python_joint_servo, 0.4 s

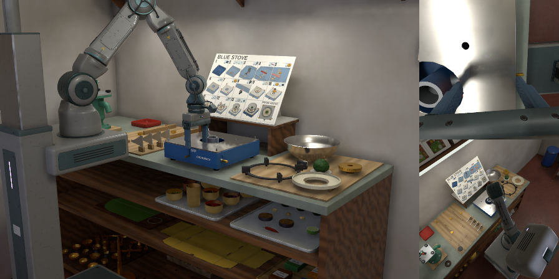R joints 13 36 -25 121 29 29 30, 413 -233 81, -1 0 -100, -100 -1 1, 85. Torso joints 518. Base. Camera -855 -1404 508, 73 64 -23, 66 -75 0
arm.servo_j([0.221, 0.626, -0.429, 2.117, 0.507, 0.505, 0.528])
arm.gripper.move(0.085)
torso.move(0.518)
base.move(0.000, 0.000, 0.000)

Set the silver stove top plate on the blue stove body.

arm.servo_j([0.236, 0.609, -0.421, 2.144, 0.514, 0.485, 0.507])
arm.gripper.move(0.075)
